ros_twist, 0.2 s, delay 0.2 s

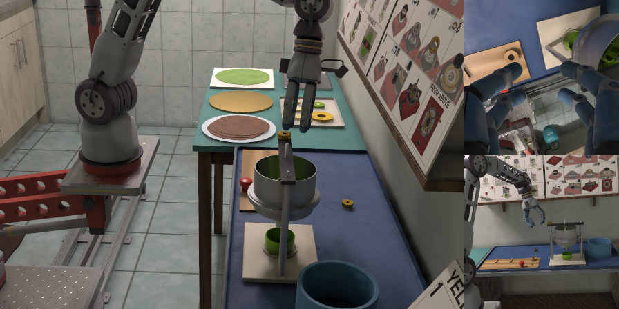R 795 -268 232, -10 -27 -96, -18 -94 28, 43, tips 19 -29 147, 18 30 147, -18 28 147, -18 -28 147. Camera 694 -1388 675, -3 91 -42, 100 4 2

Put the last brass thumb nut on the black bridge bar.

twist: {linear: {x: 0.087, y: 0.018, z: -0.144}, angular: {x: -0.20, y: 0.42, z: 1.59}}
gripper: {position: 0.043}
thumb: {thumb_x: 0.000, thumb_y: 0.000, thumb_z: 0.000}
index: {index_x: 0.000, index_y: 0.000, index_z: 0.000}
middle: {middle_x: 0.000, middle_y: 0.000, middle_z: 0.000}
ring: {ring_x: 0.000, ring_y: 0.000, ring_z: 0.000}
